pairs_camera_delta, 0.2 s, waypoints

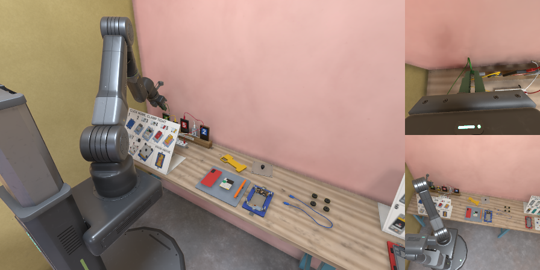R -248 -173 1290, 30 44 85, 85 28 -44, 8. Base. Camera 711, 2 -85 -52

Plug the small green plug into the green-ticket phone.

position x=+3 y=+5 z=+3 rotation rx=+0.0 ry=+0.2 rz=+0.3 grip=-8 | base forward=+0 left=+0 turn_left=+0.0
